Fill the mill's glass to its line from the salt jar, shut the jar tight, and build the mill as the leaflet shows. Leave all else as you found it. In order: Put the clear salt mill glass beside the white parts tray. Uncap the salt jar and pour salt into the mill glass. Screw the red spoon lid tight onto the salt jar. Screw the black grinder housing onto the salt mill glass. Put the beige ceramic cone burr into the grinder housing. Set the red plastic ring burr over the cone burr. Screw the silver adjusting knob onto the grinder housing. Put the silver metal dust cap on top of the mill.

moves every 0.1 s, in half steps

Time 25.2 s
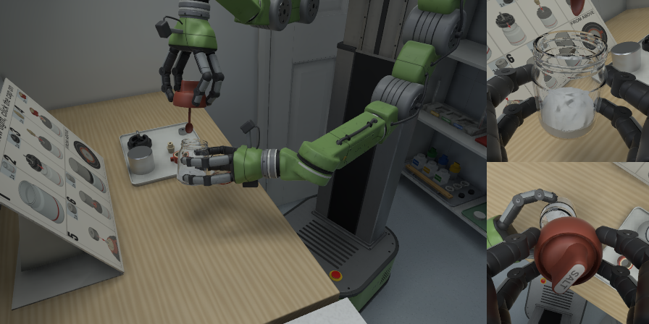C535 R469579420490594468416510554048t519469646i518533646m482534646r482467646e513554498 L472612406402513518521535591056t519537646i518465646m482464646r482537646e589594447

R398540532515538485500i501459483m501458482r501542483 L525496518463500509500
R393558525522554480500i501459483m501458482r501542483 L531496522452498509500
R397572519526562480500i501459483m501458482r501542483 L531496522448498511500
R404576514526562485500i501459483m501458482r501542483 L531496522452500509500
R411574511524556490500i501459483m501458482r501542483 L530496520460500508500
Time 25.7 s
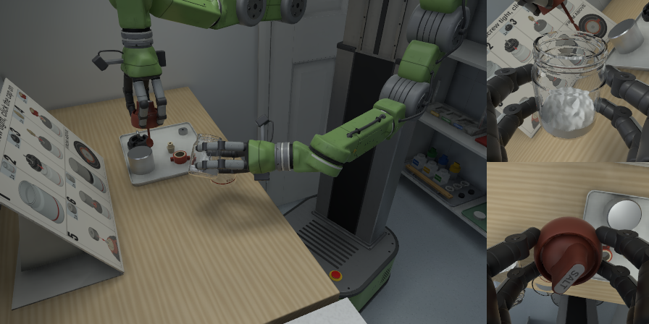C535 R442595427498600491451507587048t519469646i518533646m482534646r482467646e495548488 L479611411401511512516569570056t519537646i518465646m482464646r482537646e598597455

R430558508517542493500i501459483m501458482r501542483 L521494513476498506500
R451540508510526498500i501459483m501458482r501542483
R476520506i502459483m502458482r502542483 L502498504498500501500
R494506502499504503500i502459483m502458482r502542483 L501498502
R503500501499502503500i502459483m502458482r502542483
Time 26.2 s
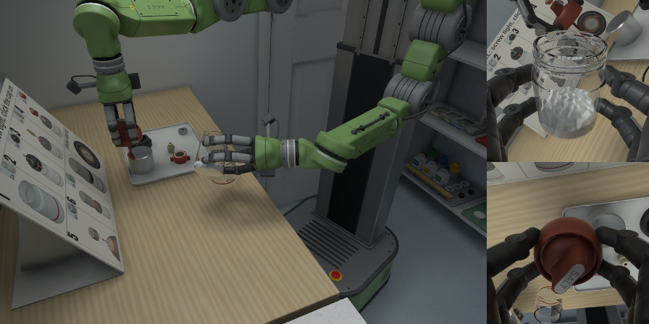C535 R430605428501600500471500596048t519469646i518533646m482534646r482467646e486544483 L481611412401510510514577562056t519537646i518465646m482464646r482537646e601597458

Ri502459483m502458482r502542483
Ri502459483m502458482r502542483
Ri502459483m502458482r502542483
Ri502459483m502458482r502542483
Ri502459483m502458482r502542483
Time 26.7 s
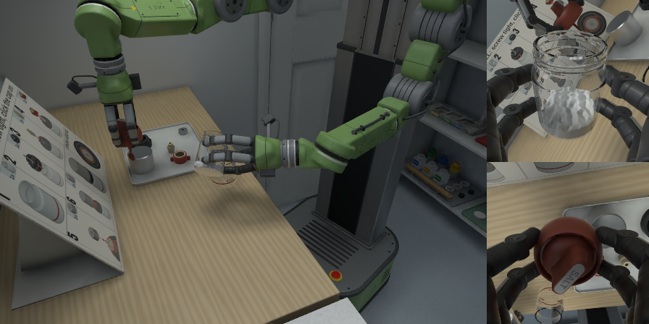C535 R431605428500600500472500596048t519469646i518533646m482534646r482467646e486544483 L481611412401510510514577562056t519537646i518465646m482464646r482537646e601597458

Ri502459483m502458482r502542483
Ri502459483m502458482r502542483
Ri502459483m502458482r502542483
Ri502459483m502458482r502542483
Ri502459483m502458482r502542483
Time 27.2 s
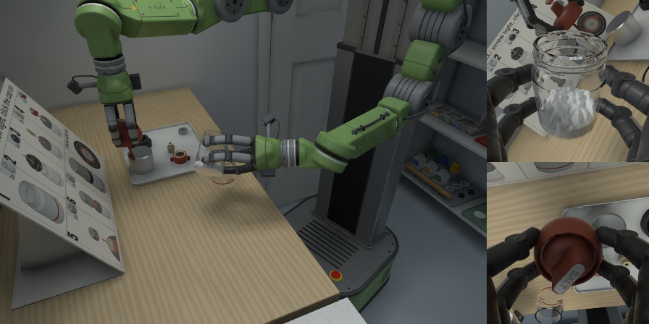C535 R431605428500600500472500596048t519469646i518533646m482534646r482467646e486544483 L481611412401510510514577562056t519537646i518465646m482464646r482537646e601597458

Ri502459483m502458482r502542483
Ri502459483m502458482r502542483 L501496502496500502500
Ri502459483m502458482r502542483 L498494505483500505500
Ri502459483m502458482r502542483 L498490505470500506500
Ri502459483m502458482r502542483 L500488504464500508500
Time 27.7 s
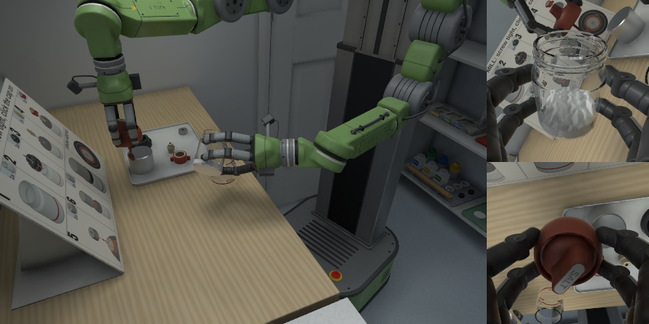C535 R431605428500600500472500596048t519469646i518533646m482534646r482467646e486544483 L481610413401509509512584553056t519537646i518465646m482464646r482537646e601598458

Ri502459483m502458482r502542483 L500488506463500509500
Ri502459483m502458482r502542483 L502490506461500510500
Ri502459483m502458482r502542483 L502494506460500508500
Ri502459483m502458482r502542483 L503502507461500510500
Ri502459483m502458482r502542483 L504510509461500510500
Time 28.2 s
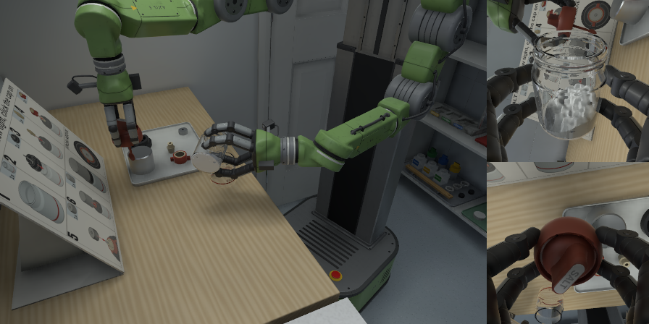C535 R431605428500600500472500596048t519469646i518533646m482534646r482467646e486544483 L481608414400503507505598520056t519537646i518465646m482464646r482537646e602599459

Ri502459483m502458482r502542483 L504510509461500510500
Ri502459483m502458482r502542483 L504508509463500509500
Ri502459483m502458482r502542483 L505506511463500509500
Ri502459483m502458482r502542483 L503502512463500509500
Ri502459483m502458482r502542483 L502498510464500508500
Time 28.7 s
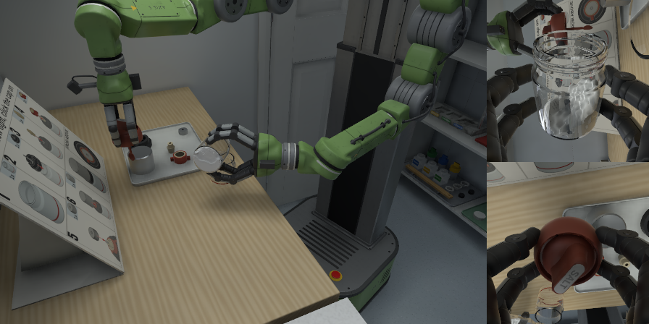C535 R431605428500600500472500596048t519469646i518533646m482534646r482467646e486544483 L481611416400497506496599485056t519537646i518465646m482464646r482537646e603600460

Ri502459483m502458482r502542483 L504498509468500507500
Ri502459483m502458482r502542483 L504498509470500506500
Ri502459483m502458482r502542483 L505498511474500505500
Ri502459483m502458482r502542483 L504494509476500506500
Ri502459483m502458482r502542483 L504494509479500507500
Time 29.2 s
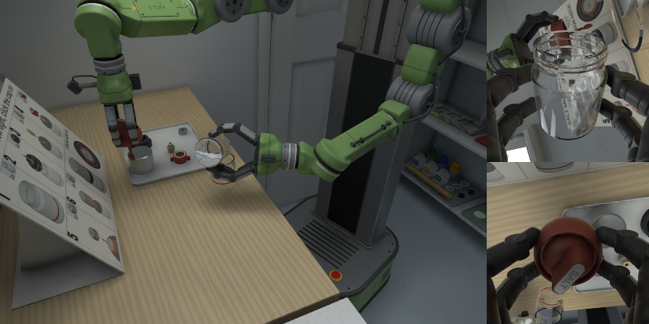C535 R431605428500600500472500596048t519469646i518533646m482534646r482467646e486544483 L482610418401493508491591460056t519537646i518465646m482464646r482537646e604600461

Ri502459483m502458482r502542483 L504494509483500505500
Ri502459483m502458482r502542483 L503494507484500504500
Ri502459483m502458482r502542483 L503494507484502503500
Ri502459483m502458482r502542483 L501494508484502503500
Ri502459483m502458482r502542483 L503494507483500505500
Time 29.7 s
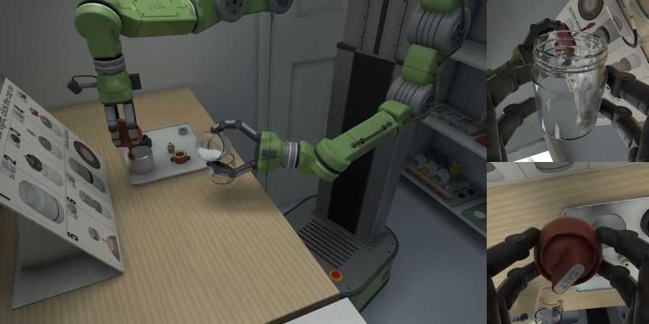C535 R431605428500600500472500596048t519469646i518533646m482534646r482467646e486544483 L482609420401491509488584446056t519537646i518465646m482464646r482537646e604600461

Ri502459483m502458482r502542483 L504496509484500504500
Ri502459483m502458482r502542483 L504496509486500504500
Ri502459483m502458482r502542483 L503496507486500504500
Ri503459483m502458482r503542483 L503496507486500504500
Ri503459483m503458482r503542483 L503496507486500504500
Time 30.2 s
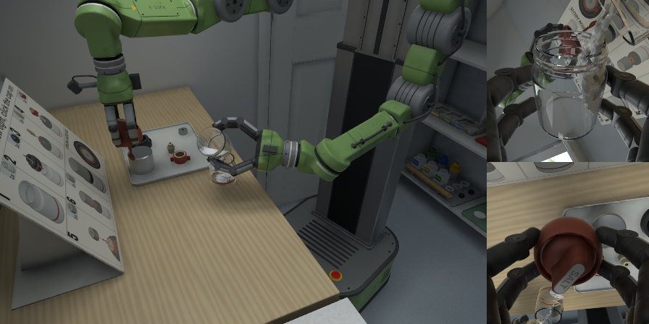C535 R431605428500600500472500596048t519469646i518533646m482534646r482467646e486544483 L483609422401489511485575436056t519537646i518465646m482464646r482537646e605600462

Ri503459483m503458482r503542483 L503496507486500504500
Ri503459483m503458482r503542483 L502496506488500503500
Ri503459483m503458482r503542483
Ri503459483m503458482r503542483
Ri503459483m503458482r503542483 L501498502498500501500
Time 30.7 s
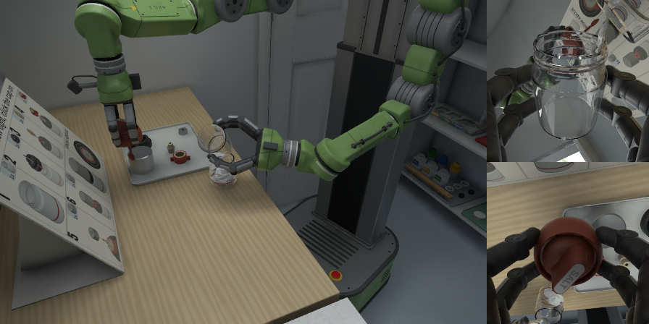C535 R431605428500600500472500596048t519469646i518533646m482534646r482467646e486544483 L483608423401488511484569430056t519537646i518465646m482464646r482537646e605600462

Ri503459483m503458482r503542483
Ri503459483m503458482r503542483
Ri503459483m503458482r503542483 L503498501
Ri503459483m503458482r503542483
Ri503459483m503458482r503542483
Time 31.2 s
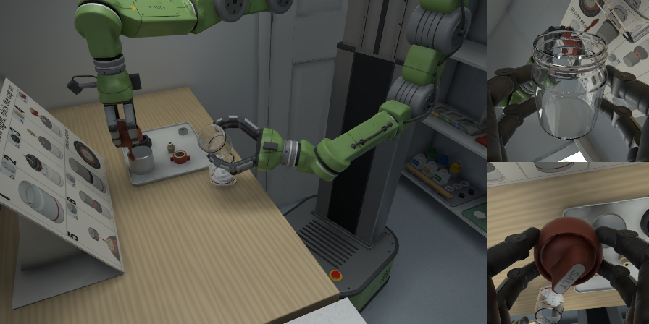C535 R431605428500600500472500596048t519469646i518533646m482534646r482467646e486544483 L483608423401488512483569429056t519537646i518465646m482464646r482537646e605600462

Ri503459483m503458482r503542483
Ri503459483m503458482r503542483
Ri503459483m503458482r503542483
Ri503459483m503458482r503542483
Ri503459483m503458482r503542483
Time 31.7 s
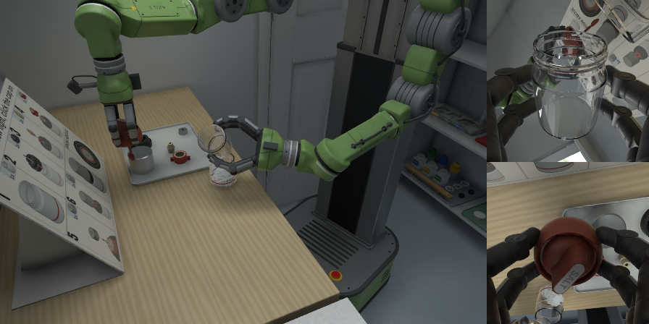C535 R431605428500600500472500596048t519469646i518533646m482534646r482467646e486544483 L483608423401488512483569429056t519537646i518465646m482464646r482537646e605600462

Ri503459483m503458482r503542483
Ri503459483m503458482r503542483
Ri503459483m503458482r503542483
Ri503459483m503458482r503542483
Ri503459483m503458482r503542483 L501498502502500499500
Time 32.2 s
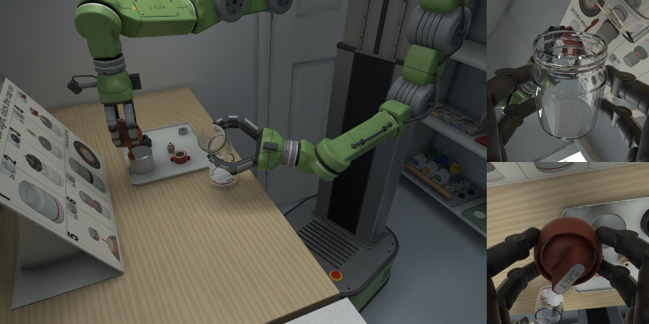C535 R431605428500600500472500596048t519469646i518533646m482534646r482467646e486544483 L483608423401488512483569430056t519537646i518465646m482464646r482537646e605600462

Ri503459483m503458482r503542483 L500500496512500497500
Ri503459483m503458482r503542483 L500502489526500495500
Ri503459483m503458482r503542483 L497504484542500491500
Ri503459483m503458482r503542483 L496506480553500486500
Ri503459483m503458482r503542483 L495508478559500486500
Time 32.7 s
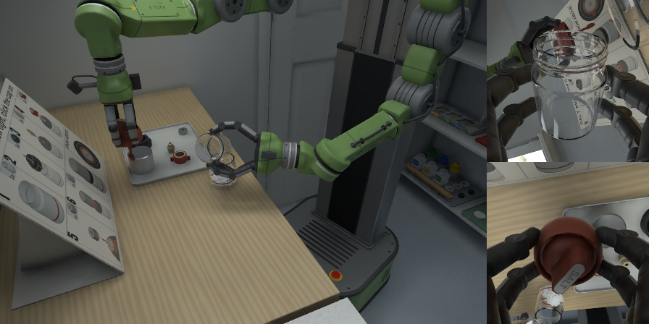C535 R431605428500600500472500596048t519469646i518533646m482534646r482467646e486544483 L482610419401493508490590457056t519537646i518465646m482464646r482537646e604600461

Ri503459483m503458482r503542483 L498504479563500484500
Ri503459483m503458482r503542483 L499498483563500484500
R505496502i503459483m503458482r503542483 L498492486564498486500
R522480501496494502500i503459483m503458482r503542483 L499488487564498486500
R543462499491486504500i503459483m503458482r503542483 L496482486561500485500
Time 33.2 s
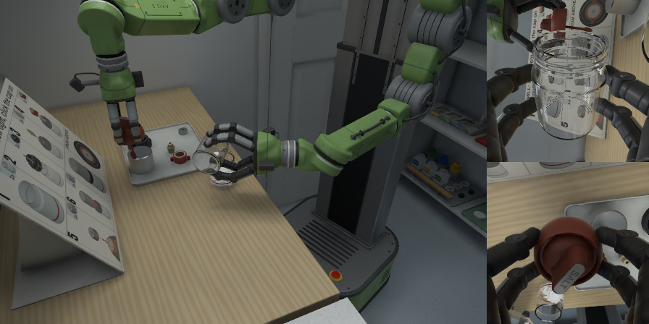C535 R433602428499600498469501595048t519469646i518533646m482534646r482467646e487545483 L481609414400502506503599513056t519537646i518465646m482464646r482537646e603599460

R568440495481476506500i503459483m503458482r503542483 L495488483557502487500
R586426492475466508500i503459483m503458482r503542483 L493498477554502488500
R597420489472460512500i503459483m503458482r503542483 L499504466554502488500
R603422487473458513500i503459483m503458482r503542483 L505502455558502489500
R606436479477464512500i503459483m503458482r503542483 L508504453561500485500
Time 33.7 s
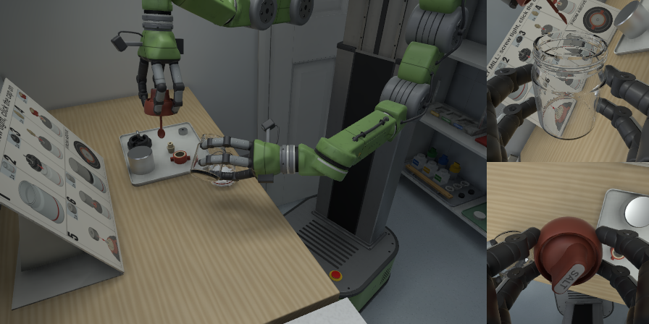C535 R456583424493596474440517578048t519469646i518533646m482534646r482467646e504553495 L480610405401509512514578561056t519537646i518465646m482464646r482537646e597597454

R607452470481472510500i503459483m503458482r503542483 L504504457560500483500
R589474469490484507500i503459483m503458482r503542483 L486506482558500484500
R567490474i503459483m503458482r503542483 L464504507555498486500
R537498484i504459483m503458482r503542483 L455504523544498486500
R514498496499498498500i504459483m503458482r504542483 L460504528530498489500
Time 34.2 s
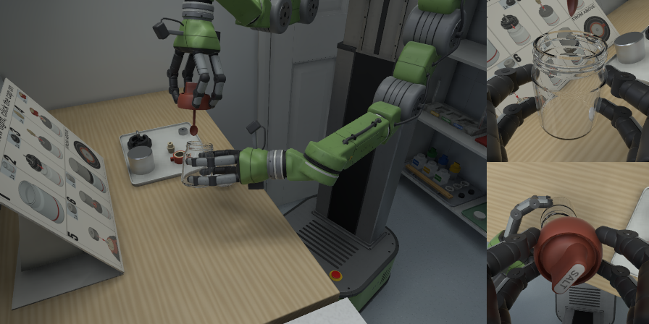C535 R473579418491594467432518571048t519469646i518533646m482534646r482467646e515556497 L473611404403515517522539589056t519537646i518465646m482464646r482537646e590595447

Rt499527490i504459483m504458482r504542483 L474500520516498496500
Ri504459483m504458482r504542483 L491498510
Ri504459484m504458482r504542483
Ri504459484m504458482r504542483 L504498500500500500500
Ri504459484m504458482r504542483
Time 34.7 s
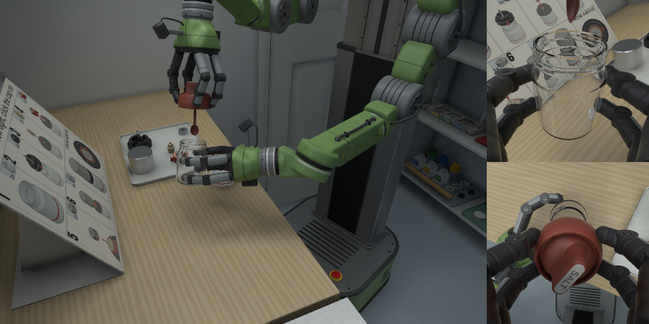C535 R474579418492594467431519570049t519469646i518533646m482534646r482467646e515556497 L471612406403516517521535591056t519537646i518465646m482464646r482537646e589594447

Ri504459483m504458482r504542483 L501498502
Ri504459483m504458482r504542483
R501502502i504459484m504458482r504542483
R499518498i504459484m504458482r504542483
R499540492i504459484m504458482r504542483
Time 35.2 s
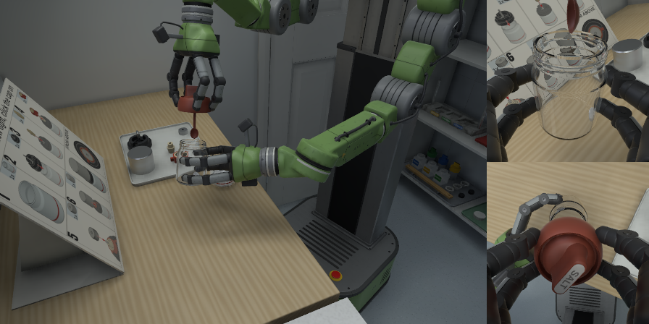C535 R473582417492594467431519570049t519469646i518533646m482534646r482467646e515557497 L471612406403516517521535591056t519537646i518465646m482464646r482537646e589594447

R497558484i504459483m504458482r504542483
R495564478i504459483m504458482r504542483
R497556482i504459484m504458482r504542483
R499540487i504459484m504458482r504542483
R499526492i504459484m504458482r504542483
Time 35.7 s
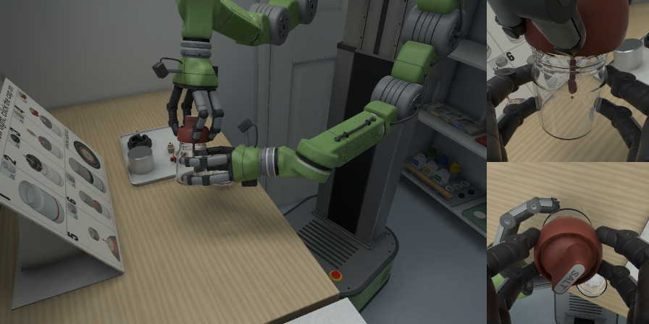C535 R472596412492594467431519570049t519469646i518533646m482534646r482467646e514563496 L471612406403516517521535591056t519537646i518465646m482464646r482537646e589594447

R500516496i504459483m504458482r504542483
R502508499i504459484m504458482r504542483
Ri504459484m504458482r504542483
R501500502i504459484m504458482r504542483
Ri504459483m504458482r504542483
R501500502i504459484m504458482r504542483
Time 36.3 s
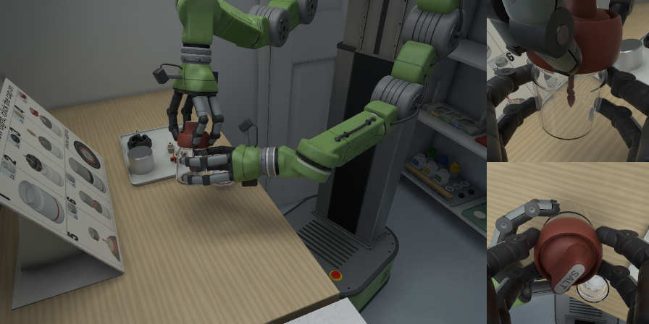C535 R472598412492594467431519570049t519469646i518533646m482534646r482467646e514564495 L471612406403516517521535591056t519537646i518465646m482464646r482537646e589594447

R500504500i504459484m504458482r504542483
R499510498499506498500i504459484m504458482r504542483
R502508499496538486500i504459484m504458482r504542483
R503502501494572474500i504459484m504458482r504542483
R503500503492590466500i504459484m504458482r504542483
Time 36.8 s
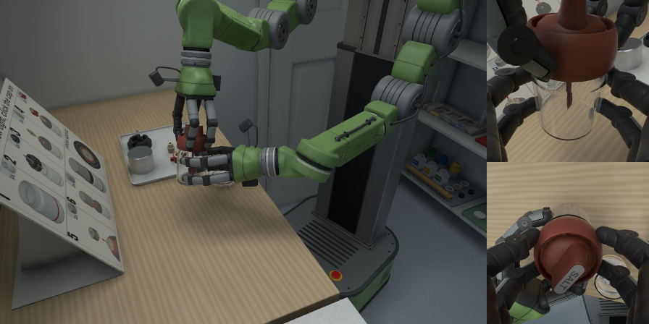C535 R472599411492594467462528588049t519468646i518533646m482534646r482467646e514565495 L471612406403516517521535591056t519537646i518465646m482464646r482537646e589594447

R503500501492594464500i504459484m504458482r504542483
R503500501492594466500i504459484m504458482r504542483
R503500501492594466500i504459484m504458482r504542483
R503500501490592465500i504459484m504458482r504542483
R503500501490592465500i504459484m504458482r504542483
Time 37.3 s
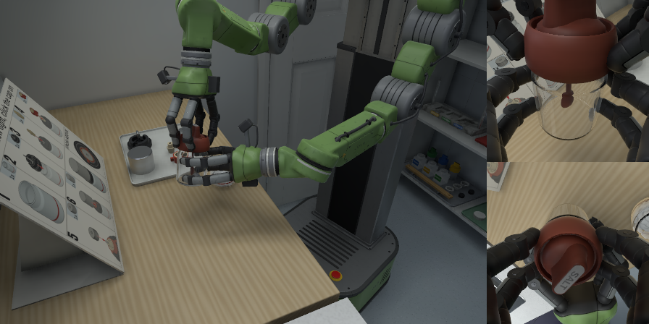C535 R472599411492594466550533580049t519468646i518533646m482534646r482467646e514568494 L471612406403516517521535591056t519537646i518465646m482464646r482537646e589594447

R503500501492592466500i504459484m504458482r504542483
R502500499492592466500i504459484m504458482r504542483
R502500499492594464500t499527491i504459484m504458482r504542483
R502500499490594465500i504459484m504458482r504542483
R502498499490592467500i504459484m504458482r504542483
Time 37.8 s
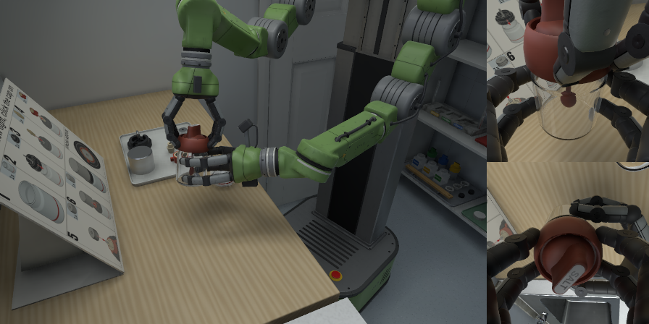C535 R472599411491594466599512509049t519468646i518533646m482534646r482467646e513571493 L471612406403516517521535591056t519536646i518465646m482464646r482537646e589594447

R500498500492592466500i504459484m504458482r504542483e497500497
R500500500492594464500i504459484m504458482r504542483
R500500500490590467500i504459484m504458482r504542483
R500500500493576473500i504459483m504458482r504542483
R500498500493560479500i504459483m504458482r504542483
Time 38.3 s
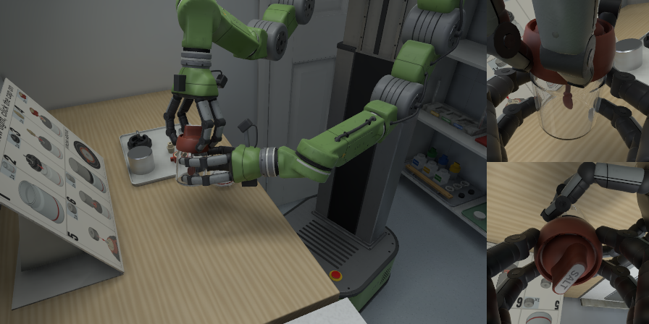C535 R472599411492594467577485438049t518468646i518533646m482534646r482467646e513572492 L471612406403516517522535591056t519536646i518464647m482463646r482536646e589594447

R498500501494552481500i504459484m504458482r504541483
R499500503495546483500i504459483m504458481r504541483
R499498503497530488500i504459484m504458482r504541484
R500498500498514494500i504459484m504457482r504541484
Ri504459484m504458482r504541484 Li500548480m500549480r500455483
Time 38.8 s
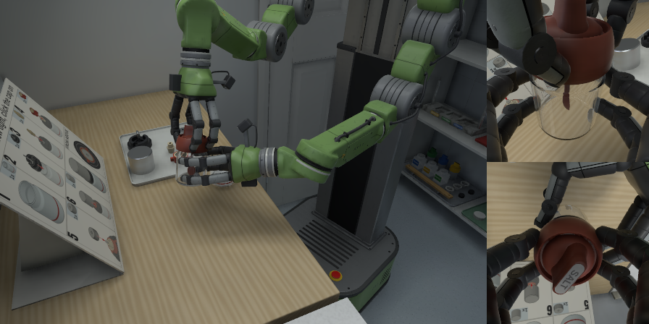C535 R472600411492594467558477422049t518468646i518533646m482534646r482467646e513573492 L471612406403517519523535591056t519535646i518463647m482462647r482536646e588594447

Ri504459484m504458482r504541484
R498498501499506498500i504459484m504458482r504541484
R499498503498516494500i504459484m504458482r504541484
R499498503497526493500i504459484m504458482r504541484
R498500501497522493500i504460484m504457482r504541484
R498498501i504460484m504457482r504541484 Lt500471491i500549478m500550478r500456484
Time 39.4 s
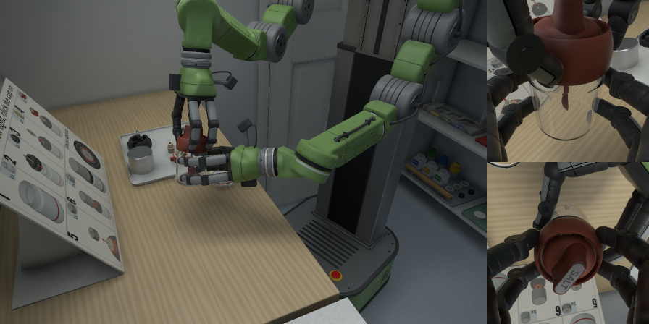C535 R472600410492594467550475417049t518468646i518533646m482534646r482467646e513573492 L471612406404517520525535590056t519534645i518462647m482462647r482535645e588594446

Ri504460484m504457482r504541484
Ri504460484m504457482r504541484 Lm500550479
Rt500521494i503468490m503467489r503532490
R499496503499506498500t500507499i501489498m501488498r501512498
R499494503500504500500t500499500i500501500m500500501r500500501
Rt500499500i500501500m500501500r500499500
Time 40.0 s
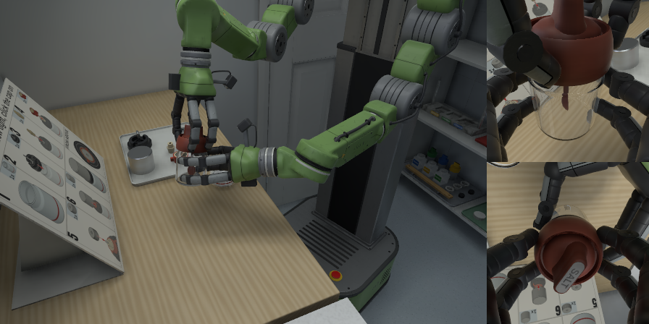C535 R472599410492594467550475417053t518466646i518535646m482536647r482466647e512573492 L471612406403517519524535591056t519534645i518462647m482462647r482535645e588594446

Rt500499500i500501500m500501500r500498500
Rt500498500i500501500m500501500r500498500
R500494504t500495500i500505500m500504500r500494500
R500480511t500489500i500511500m500510499r500489500
R503462516i500512499
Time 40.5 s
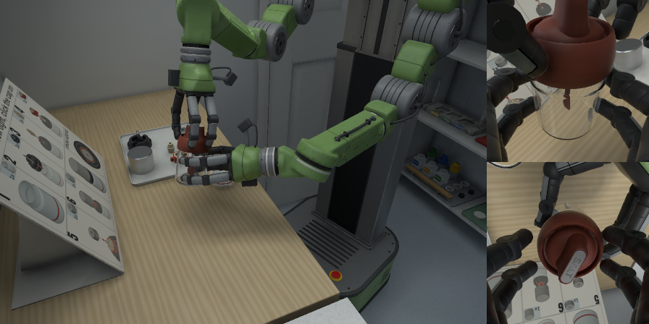C535 R471597412492594467548475416070t518457646i518543647m482543646r482458647e512572492 L471612406403516517522535591055t519535646i518464646m482463647r482536646e589594447

R506446519t501494500i500507500m500505500r500494500
R506440524500498500500i500501500 L504502498503500501500
R495452535503490503500 L511518485513500499500
R481470543505476507500 L517540469526500494500
R464496554510454513500 L523560456537500491500
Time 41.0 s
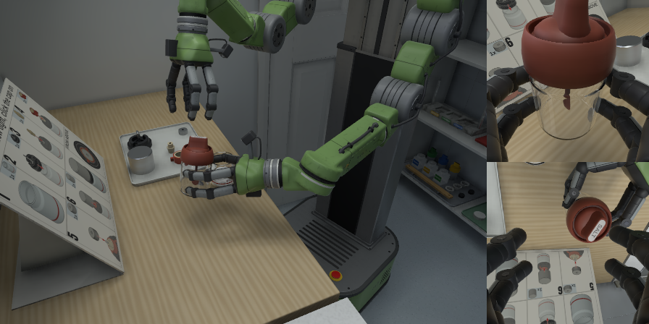C535 R469585420492594467559478422077t519454646i518546646m482546647r482454647e511568494 L474618401403516519522522595055t519535646i518464646m482463647r482536646e588594445

R451514560515434520500 L524572453545500490500
R448526561516424522500 L519570468534500492500
R451526558516422522500 L511558485517500495500
R455524554515422520500 L504538498
R458522550517420519500 L501516502
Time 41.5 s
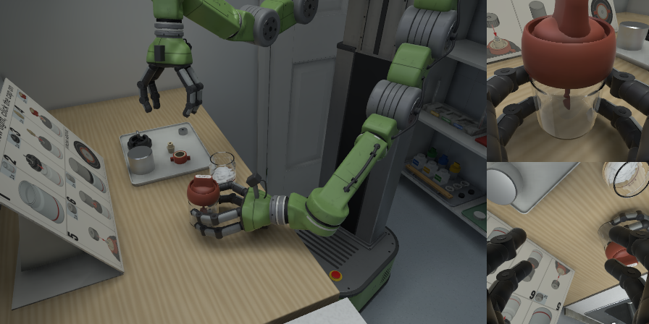C535 R456592435495597476598500478076t519454646i518546646m482546647r482454647e508565501 L477633395404516523523501597055t519535646i518464646m482463647r482536646e583592436

R459524548516420517500 L500504504
R459526548513420516500
R458530546513420514500e487482514 Le497502499
R460532545514420513500
R460534545514418512500
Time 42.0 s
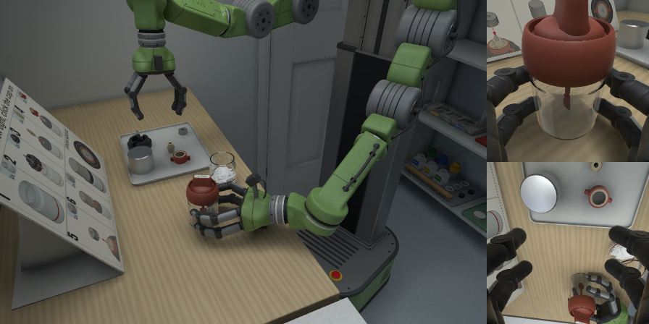C535 R445600447497599485586510550076t519454646i518546646m482546647r482454647e504560505 L476633395404516523523501597055t519535646i518464646m482463647r482536646e583592435

R460536545511418511500
R459540548510418509500
R459542548512418508500
R457546548511420506500
R455550552510420504500
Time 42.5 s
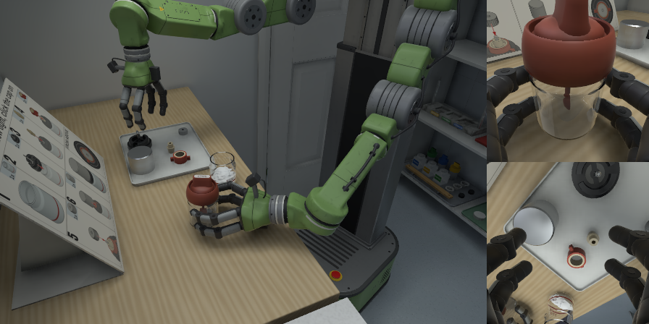C535 R434612460499600494528506596076t519454646i518546646m482546647r482454647e498559507 L476633395404516523523501597055t519535646i518464646m482463647r482536646e583592435

R452554555510420504500
R450552556510424502500
R457542548507442501500
R470530537503460501500
R487516521501480502500
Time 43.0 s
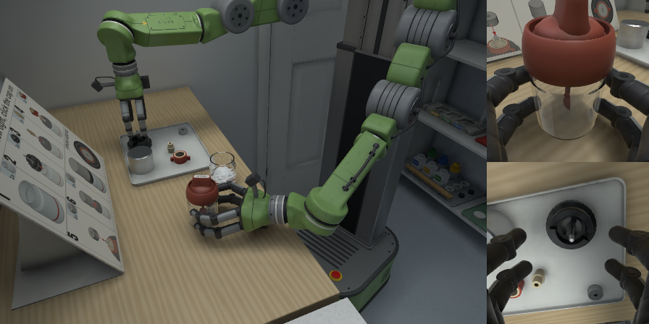C535 R423623472501600500474501597076t519454646i518546646m482546647r482454647e491558509 L476633395404517523523501597055t519535646i518464646m482463647r482536646e583592436

R497502508
R501498502501500502500
hold
R502502499 Lt499477494i500538487m500538487r500464490
R500520500 L503502503t500492499i500514498m500514498r500487499
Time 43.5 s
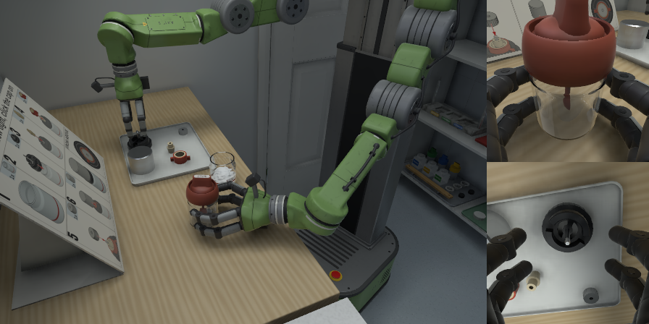C535 R422624472500600500474500596076t519454646i518546646m482546647r482454647e491558509 L476633395404516523523501597056t519536646i518464647m482463647r482537646e583592435

R497540499 Lt500501500i500499500m500499500r500500501
R497552499 Lt500501500i500499500m500499500r500501500
R500552500501498502500 Lt500501500i500499500m500499500r500501500
R503540501 Lt500502500i500499500m500499500r500502500
R503526501 L506498500t500505500i500496500m500495500r500505500
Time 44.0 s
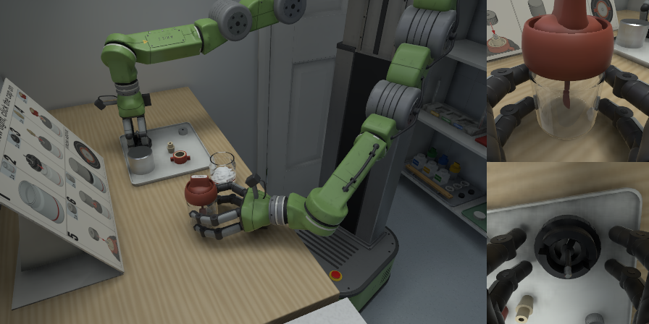C535 R422637472500600501473499596076t519454646i518546646m482546647r482454647e490563508 L476633396404516523523501597063t519539646i518460647m482459647r482539647e583592436

R503512501 L520496496t500511500i500489500m500489500r500511500
L534494494t500515501i500484500m500485500r500515500
L547492493t499515501i500485500m500486500r500515500
L554488495t499509500
L565486516501508502500i500496499
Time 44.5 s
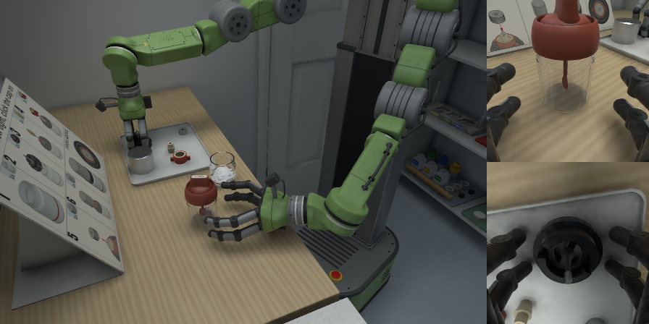C535 R422638472500600501473499596076t519454646i518546646m482546647r482454647e490563508 L487632394404516523523501597099t518557647i518442647m482442647r482557647e588594439

L575486544503516501500
L573486569503522501500
L562488585502526504500
L549492590502526504500
L537496587502522504500
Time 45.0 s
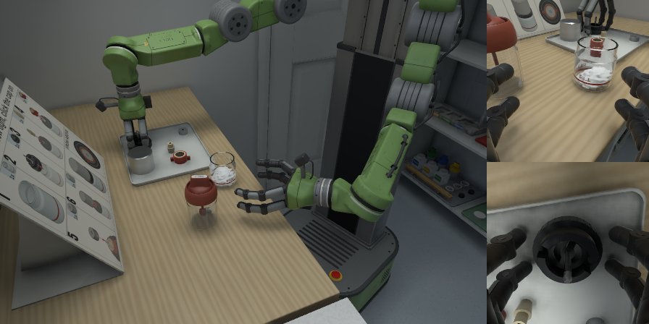C535 R422638472499600501473499596076t519454646i518546646m482546647r482454647e490563508 L504629414410515541541500591100t518558647i518442646m482442647r482558647e598597450

L514500568502514504500
L493506544501508502500
L490506522
hold
L501500502
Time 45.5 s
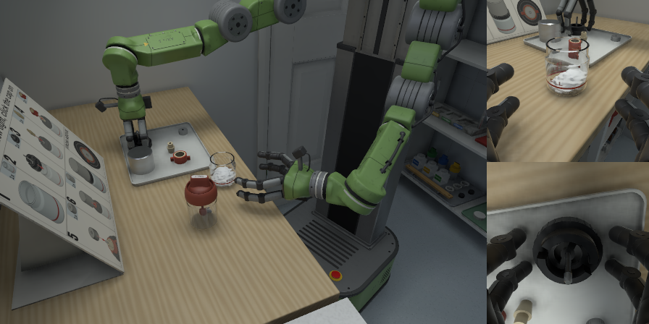C535 R422638472499600501473499596076t519454646i518546646m482546647r482454647e489563508 L503630422412514545546500589100t518558647i518442646m482442647r482558647e600597455

hold
Rt500503500i500497500m500497500r500503500 L499500503t500494500i500504501m500502500r500498500
Rt500509500i500491500m500492500r500509500 L486508508t500492500i500506501m500504500r500495500
R503500503t500512500i500488500m500488500r500512500 L470516517t500494500i500506500
Rt500512500i500488500m500488500r500512500 L459520522t500499500m500504500r500495500
Rt500501500i500498500m500498500r500502500 L454518524i500504500m500504500r500495500
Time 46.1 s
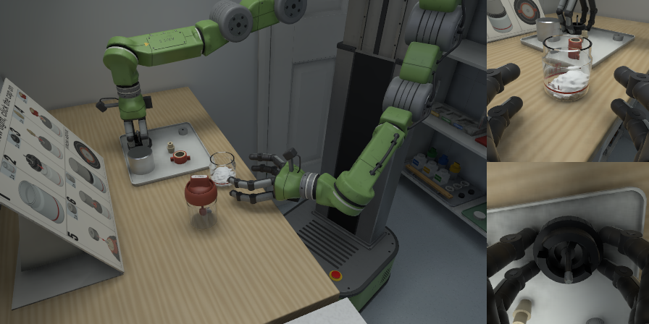C535 R422638472499600501473499596056t519465646i518536647m482536647r482464647e490564508 L497633425412514545546500589087t518551647i518448647m482445647r482553647e598597453

Rt500508499i500487498m500487498r500513498 L454514526i500505500m500504500r500495500
Rt500520494i500470491m500470491r500530491 L457506522t500498500i500505500m500504500r500495500
Rt500532489i500456482m500456482r500544482 L465502519t500497500i500505500m500504500r500495500
R502494499 L472500516t500496500i500505500m500504500r500495500
R504472498t499529490i500458483 L483500511500500500500t500497500i500505500m500504500r500495500
